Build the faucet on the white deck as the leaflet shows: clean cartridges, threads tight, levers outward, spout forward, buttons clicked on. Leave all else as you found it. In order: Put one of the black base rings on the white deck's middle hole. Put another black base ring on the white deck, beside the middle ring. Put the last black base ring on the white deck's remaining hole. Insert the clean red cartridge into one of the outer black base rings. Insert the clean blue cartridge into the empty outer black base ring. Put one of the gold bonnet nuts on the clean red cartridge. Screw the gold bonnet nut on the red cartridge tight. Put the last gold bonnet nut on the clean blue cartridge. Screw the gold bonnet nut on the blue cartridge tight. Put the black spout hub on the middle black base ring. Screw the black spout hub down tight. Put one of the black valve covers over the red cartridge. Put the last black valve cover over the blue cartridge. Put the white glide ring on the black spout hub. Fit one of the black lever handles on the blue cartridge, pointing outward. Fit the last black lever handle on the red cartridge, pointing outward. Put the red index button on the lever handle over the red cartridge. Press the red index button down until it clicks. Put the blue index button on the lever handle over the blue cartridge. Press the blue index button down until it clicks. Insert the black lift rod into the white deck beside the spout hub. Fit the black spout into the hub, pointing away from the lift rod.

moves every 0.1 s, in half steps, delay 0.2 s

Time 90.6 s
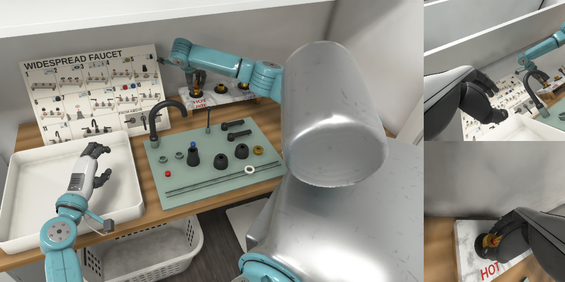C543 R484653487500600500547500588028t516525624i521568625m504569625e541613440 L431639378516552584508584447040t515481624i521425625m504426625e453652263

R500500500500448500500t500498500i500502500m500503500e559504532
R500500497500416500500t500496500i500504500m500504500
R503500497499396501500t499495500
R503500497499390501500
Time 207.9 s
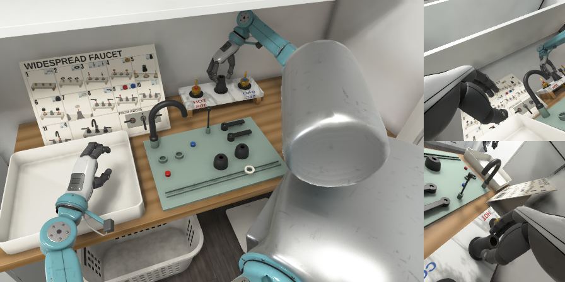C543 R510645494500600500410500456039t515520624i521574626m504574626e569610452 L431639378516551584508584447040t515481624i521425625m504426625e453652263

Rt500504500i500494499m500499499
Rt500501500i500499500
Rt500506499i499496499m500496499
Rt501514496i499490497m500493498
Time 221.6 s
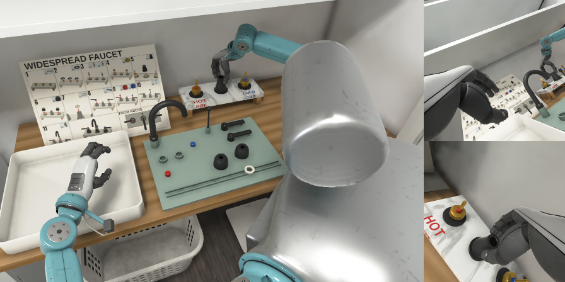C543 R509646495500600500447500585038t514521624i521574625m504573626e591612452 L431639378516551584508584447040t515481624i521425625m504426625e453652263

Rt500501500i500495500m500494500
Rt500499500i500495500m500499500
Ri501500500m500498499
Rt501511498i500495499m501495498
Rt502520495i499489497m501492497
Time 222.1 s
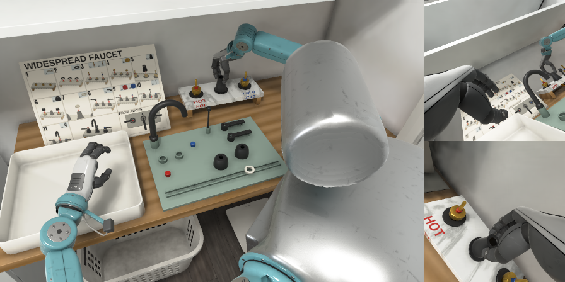C543 R509646495500600500447500585029t515524624i521568626m504567626e591612452 L431639378516552584508584447040t515481624i521425625m504426625e453652263

R501500499500506500500t502517496
R503500500500516500500t502518495i499488497m500491497
R504500501500522500500t502520494i500488496
R506500503500526500500t503522493i499486495m500490496
R507500502500530500500t504525492i499485495m501489496
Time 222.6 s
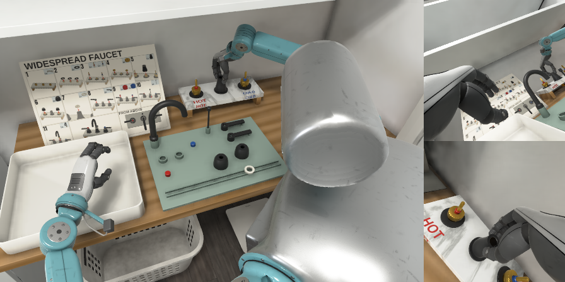C543 R509646495500600500453500588026t514526624i521567625m504567626e590612452 L431639378516551584508584447040t515481624i521425625m504426625e453652263

R507500502500534497500t505526491i499484495m501488496
R507500502500528497500
R507500502500516500500m500487495
hold
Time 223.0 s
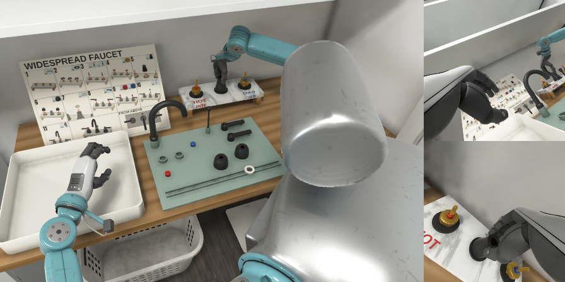C543 R509646495500600500471500596025t512527624i522566625m505568626e587612453 L431639378516552584508584447040t515481624i521425625m504426625e453652263

R508500503
Rt509525491
R507500502500500497500t505513497i499493498m499493498
R504500501500494497500t499500500i500501500m500500501
R501500501499494499500t500499500m500501500
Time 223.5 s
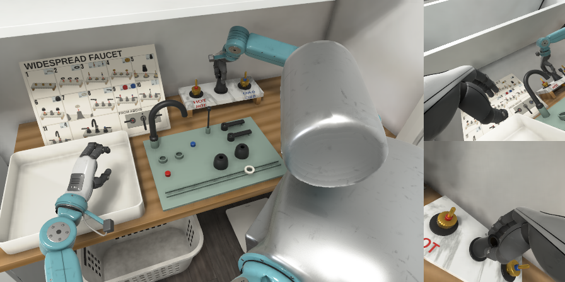C543 R509646495499600500474499597025t511527624i523565625m505568626e586612453 L431639377516551584508584447040t515481624i521425625m504426625e453652263

Rt500499500i500501500m500501500
R501492499500498500500t500499500i500501500m500502500
R500474497500496500500t500498500i500502500m500503500
R503464489500490500500t501492500i499509500m500508499
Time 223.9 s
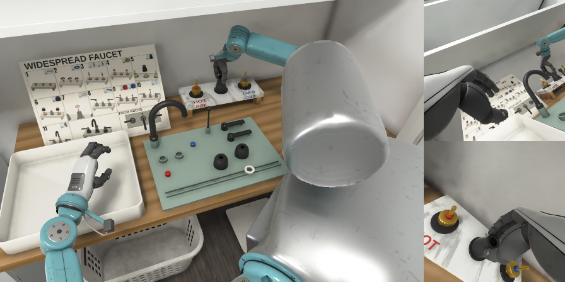C543 R509646495500600500471500596029t511525624i523568625m505570626e586612453 L431639378516552584508584447040t515481624i521425625m504426625e453652263

R507470476500482500500t503487500i499515500m500512499
R512480461500476500500t503487500i499513500m499511499
R514486448500468500500i499507500
R514494442500464500500t501496500
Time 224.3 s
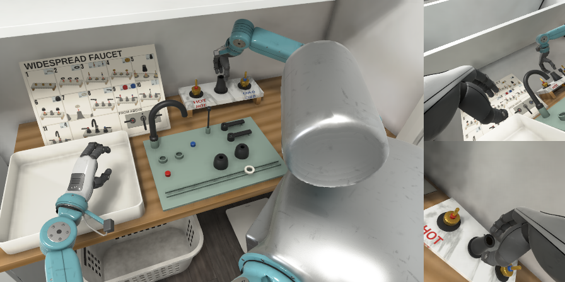C543 R510640491500600500462500593050t513515624i522580625m505580626e588611453 L431639378516551584508584447040t515481624i521425625m504426625e453652263

R514498439500462500500t501499500
R511500439497462500500
R509502438497462500500
R508504439500462500500
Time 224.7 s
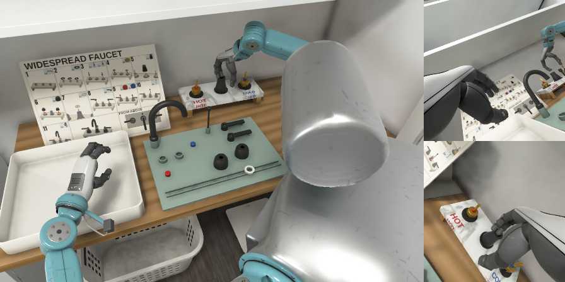C543 R513638479500600501439499580060t515509624i521584625m504585625e597610452 L431639378516551584508584447040t515481624i521425625m504426625e453652263

R508506439500462500500
R505506439499462499500
R504508438497462500500
R502508439497464500500
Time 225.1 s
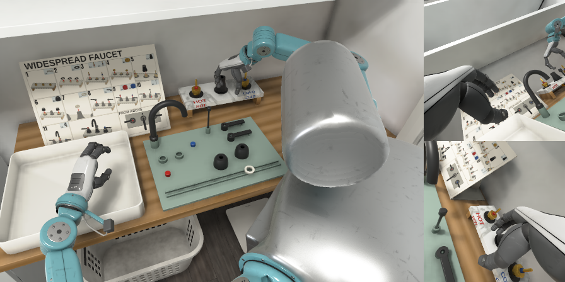C543 R514639466500600501420499560060t515509624i521584625m504585625e604610450 L431639378516551584508584447040t515481624i521425625m504426625e453652263

R502508439500464500500
R501510438500462500500
R498510438500462500500
R498510441497462500500e504494499
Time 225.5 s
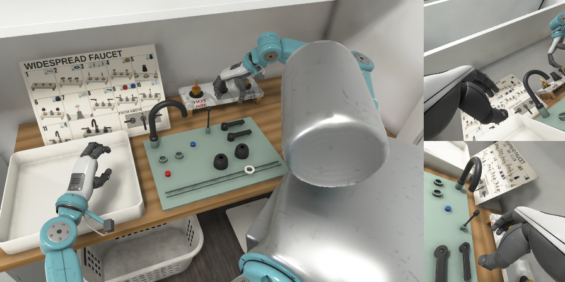C543 R515641453500600501407500536060t515509624i521584625m504585625e608610449 L431639378516551584508584447040t515481624i521425625m504426625e453652263

R497512439497462500500
R497512439500462500500
R495514438500462500500
R492514440500464500500
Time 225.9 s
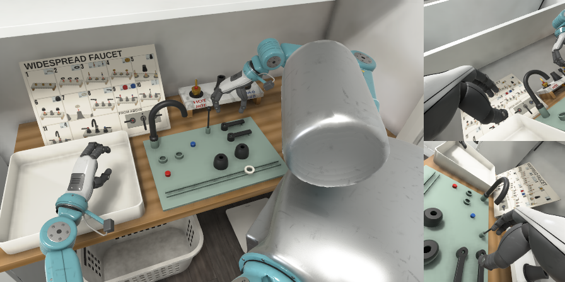C543 R514643440500600500400500509060t515509624i521584625m504585625e609609448 L431638378516551584508584447040t515481624i521425625m504426625e453652263

R491516439499462499500
R491516439499462499500
R490518440499462501500
R488520442499464501500
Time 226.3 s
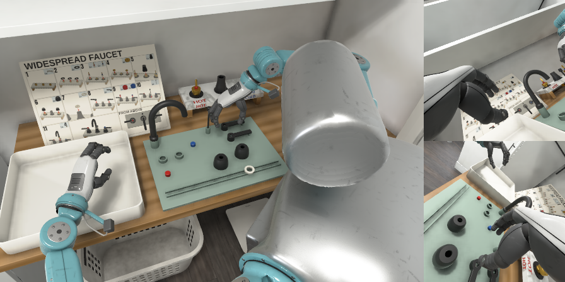C543 R513646427500600501402501481060t515509624i521584625m504585625e606611449 L431639378516552584508584447040t515481624i521425625m504426625e453652263

R487520440500462500500
R487524443500464500500
R485528447499466499500
R488530459499470499500
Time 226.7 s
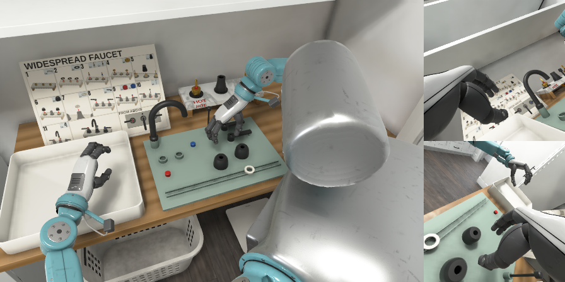C543 R510650414500600501411500455060t515509624i521584625m504585625e598613451 L431639378516552584508584447040t515481624i521425625m504426625e453652263

R492530472500478500500e475510502
R496522484500488500500
R497510494500494500500
hold
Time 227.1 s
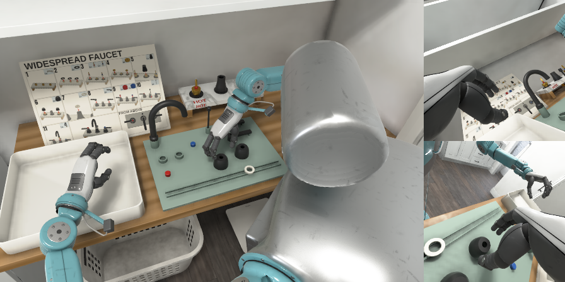C543 R508657406500600500421501439060t515509624i521584625m504585625e591617452 L431639378516552584508584447040t515481624i521425625m504426625e453652263

hold
hold
R500516500
R500534500
R500542500
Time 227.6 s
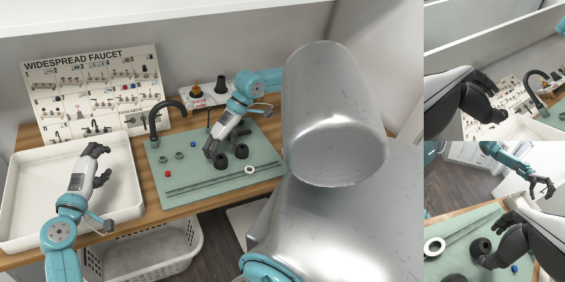C543 R508657406500600500422500437060t515509624i521584625m504585625e590617452 L431638378516551584508584447040t515481624i521425625m504426625e453652263

R500542500
R500538500
R500528500
R500516500
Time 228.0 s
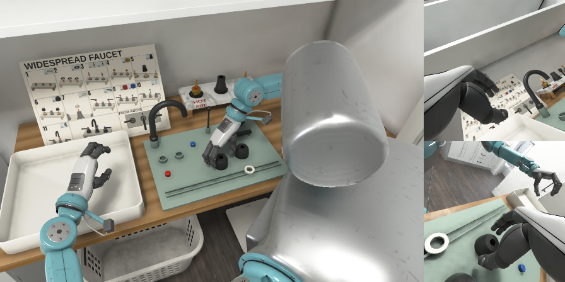C543 R508665406501600500422500438060t515509624i521584625m504585625e590620452 L431639378516552584508584447040t515481624i521425625m504426625e453652263

hold
hold
hold
Rt500506500i500495500m500495500
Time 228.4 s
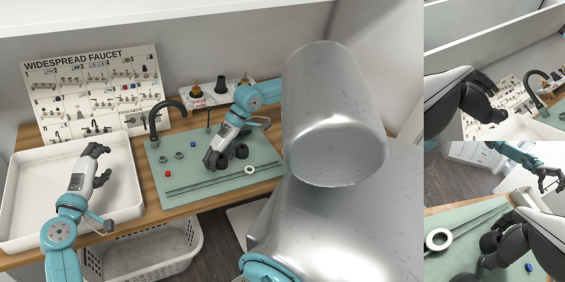C543 R508669406500600500422500438060t515509624i521584625m504585625e591622451 L431639378516551584508584447040t515481624i521425625m504426625e453652263

hold
Rt500506500i500495500m500495500
Rt500504500i500495500m500495500
Rt500504500i500495500m500495500
Ri500495500m500495500
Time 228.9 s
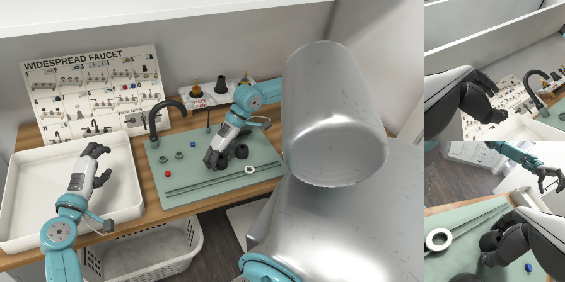C543 R508669406500600500422500438048t515515624i521578625m504579625e591622451 L431639378516551584508584447040t515481624i521425625m504426625e453652263

Rt501500500i500499500m500499500
Rt501507499i500497499m500499499
Rt501513498i499493499m500497499
Rt501516498i499491499m500496499
Rm500495499
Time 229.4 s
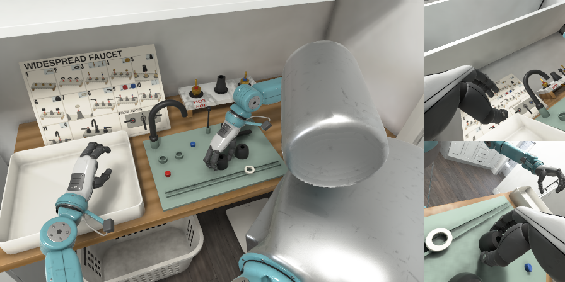C543 R508669406500600500422500438044t515516624i521575625m504576625e591622451 L431639378516551584508584447040t515481624i521425625m504426625e453652263

Rt500516498i500489498m501493499
R500496500
R500478503500502500500t500515497
R499454504500506500500
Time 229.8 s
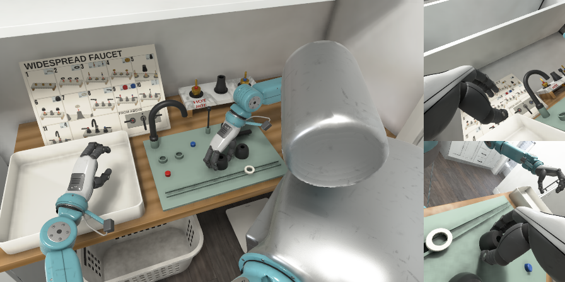C543 R508669406500600500422500438042t515519624i521575626m504576625e591622451 L431639378516551584508584447040t515481624i521425625m504426625e453652263

R496430515500512500500
R491414531500520500500
R485412554500526500500
R479420570500530500500
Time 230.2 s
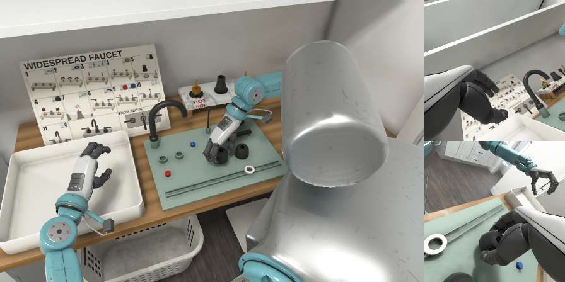C543 R508660407500600500419500441042t515518624i522574625m504576625e591619452 L431639378516551584508584447040t515481624i521425625m504426625e453652263

R475434586500532500500e501470501
R473446593500534500500
R472456600500536500500
R470464601500536500500
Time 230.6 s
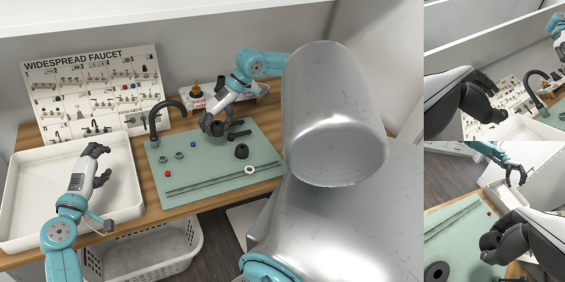C543 R503644421500600500409500459042t515518624i522574625m504576625e591612452 L431639378516551584508584447040t515481624i521425625m504426625e453652263

R469470606501536501500
R469476606501536501500
R470482607503538500500
R470488607503538500500
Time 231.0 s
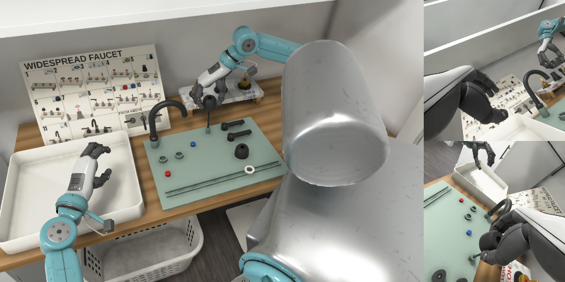C543 R497636443500600499401500484042t515518624i522574625m504576625e588610453 L431639378516552584508584447040t515481624i521425625m504426625e453652263

R470494607503536500500
R469498606501536501500e460488499
R469506600501536501500
R472514591503532500500t502516497
